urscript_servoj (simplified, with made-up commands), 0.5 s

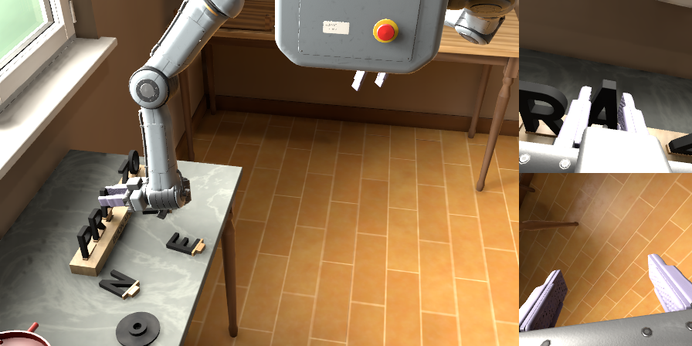R joints 52 13 -63 57 -71 -25 -109, 534 -38 1028, 0 27 -96, 71 -68 -19, 94. L joints -14 43 -88 54 70 -86 122, -22 635 917, -1 98 -21, 100 1 0, 34. Torso joints 697. Base. Camera -1203 -28 1961, 78 16 -60, 19 -98 -1
right: servoj([0.9107, 0.2222, -1.1023, 0.9923, -1.2439, -0.4414, -1.8951])
right: rq_move(0)
left: servoj([-0.2480, 0.7551, -1.5336, 0.9397, 1.2240, -1.5002, 2.1326])
left: rq_move(163)
set_torso([0.697])
set_base([0.000, 0.000, 0.0000])

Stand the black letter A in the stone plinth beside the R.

left: servoj([-0.2533, 0.7342, -1.5196, 0.9058, 1.1978, -1.4729, 2.1518])
left: rq_move(171)
set_base([0.000, 0.000, 0.0001])
